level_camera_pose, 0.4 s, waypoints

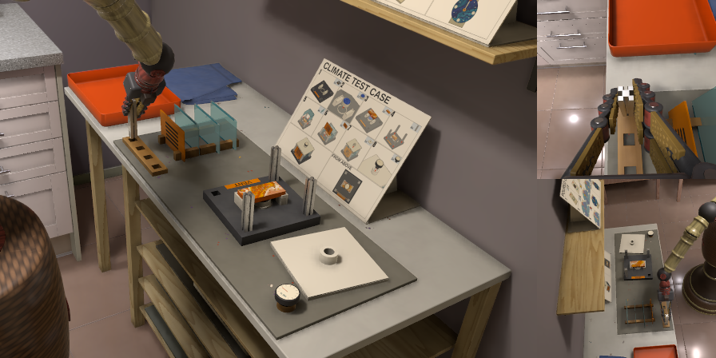R -323 718 1516, -35 75 56, 85 0 53, 18. Camera 836, 4 52 86, 100 -7 0
R419679629465575556585500553018

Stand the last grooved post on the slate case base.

R429672617465575556585500553010
